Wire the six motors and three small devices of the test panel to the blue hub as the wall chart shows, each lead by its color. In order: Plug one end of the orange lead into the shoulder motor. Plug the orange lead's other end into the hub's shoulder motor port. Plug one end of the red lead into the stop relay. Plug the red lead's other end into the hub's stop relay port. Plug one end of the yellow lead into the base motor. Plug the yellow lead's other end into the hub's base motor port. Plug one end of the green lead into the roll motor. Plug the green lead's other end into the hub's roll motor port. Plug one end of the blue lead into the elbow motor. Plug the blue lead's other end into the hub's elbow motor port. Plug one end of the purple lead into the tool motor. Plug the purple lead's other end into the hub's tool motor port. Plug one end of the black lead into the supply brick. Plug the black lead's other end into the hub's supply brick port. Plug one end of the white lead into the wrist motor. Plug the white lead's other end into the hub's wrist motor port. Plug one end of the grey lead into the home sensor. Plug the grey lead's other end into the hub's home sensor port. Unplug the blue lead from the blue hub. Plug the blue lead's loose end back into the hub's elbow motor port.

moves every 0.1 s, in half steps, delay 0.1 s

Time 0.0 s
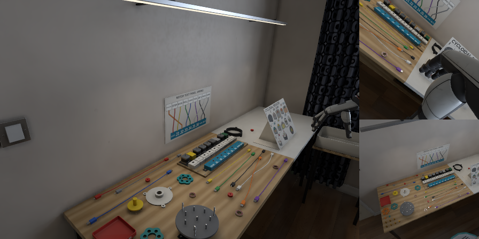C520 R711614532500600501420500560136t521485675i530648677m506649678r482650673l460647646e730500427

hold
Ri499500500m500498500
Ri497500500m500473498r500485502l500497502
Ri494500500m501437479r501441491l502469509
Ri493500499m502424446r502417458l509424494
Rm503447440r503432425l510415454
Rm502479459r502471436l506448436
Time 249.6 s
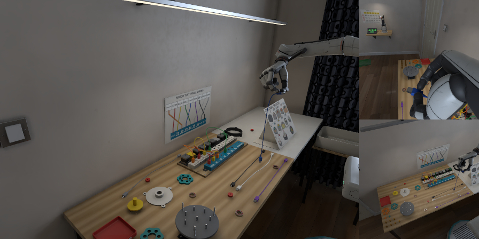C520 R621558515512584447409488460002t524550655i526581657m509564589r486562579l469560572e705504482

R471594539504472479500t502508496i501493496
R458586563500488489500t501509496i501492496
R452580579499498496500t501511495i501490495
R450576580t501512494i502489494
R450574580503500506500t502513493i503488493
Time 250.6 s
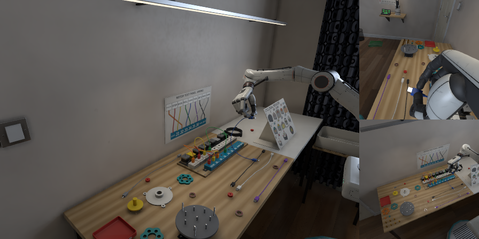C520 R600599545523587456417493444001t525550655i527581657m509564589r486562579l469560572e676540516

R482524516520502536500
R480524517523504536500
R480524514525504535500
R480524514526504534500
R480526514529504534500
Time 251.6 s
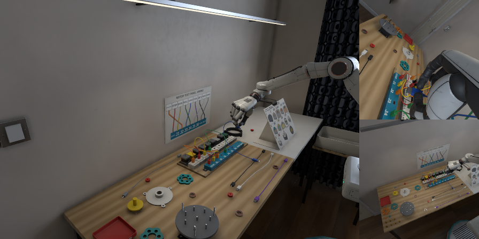C520 R584617556465594501427473437001t525550655i527581657m509564589r486562579l469560572e686524506

R483524509536502521500
R485524510536502521500
R485522510536500518500
R485522510536500515500
R485522510534498514500
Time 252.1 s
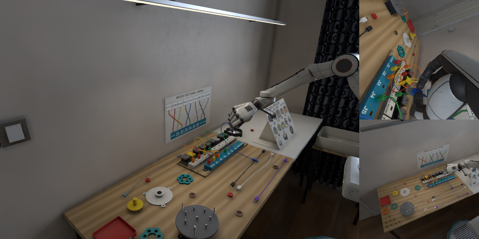C520 R578624560449581529431482430001t525550655i527581657m509564589r486562579l469560572e687520502

R485524510534498511500
R476532516533498509500
R465544522530498509500
R450560535518498507500
R438572543509500503500
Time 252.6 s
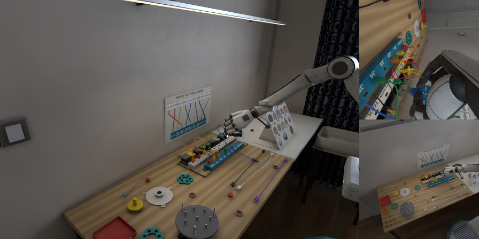C520 R571631565442566547434496425001t525550655i527581657m509564589r486562579l469560572e683523502

R444570535
R462562519
R479544507
R489528503i502486492
R496510501
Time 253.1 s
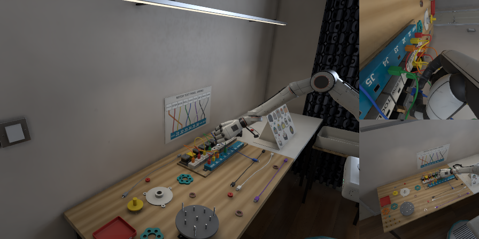C520 R558649572442564549434498425001t525550655i527581657m509564589r486562579l469560572e671539511

R500502500t501513494i501487493
Rt501509497i500491496
Rt501507497i500493496
hold
R503498500i501492496
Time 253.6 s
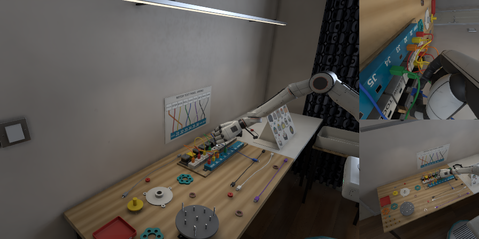C520 R557651572441564550434498425001t524550655i526581658m509564589r486562579l469560572e671541511

hold
R503498503
hold
hold
hold
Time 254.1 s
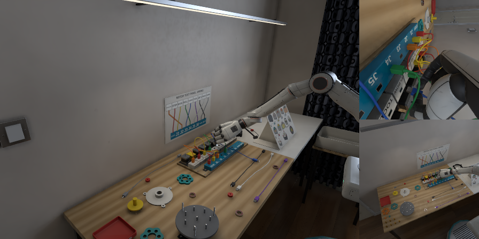C520 R557651573441564550434498425001t525550655i526581658m509564589r486562579l469560572e671541511

R497506500507498504500
R492516503514496508500
R492522503513496510500t500509497
R496520504510498507500t500508497
R500514503507500504500
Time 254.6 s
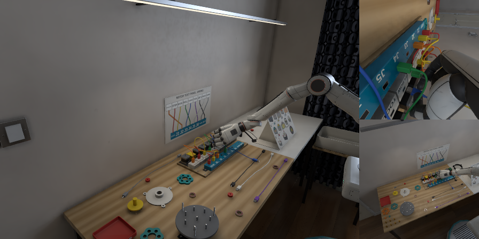C520 R555654574437557553436500423001t524550655i526581658m509564589r486562579l469560572e669544512

R501510499503500503500
R503506497
R504504496
R507504496
R508504494t502510496i502490495
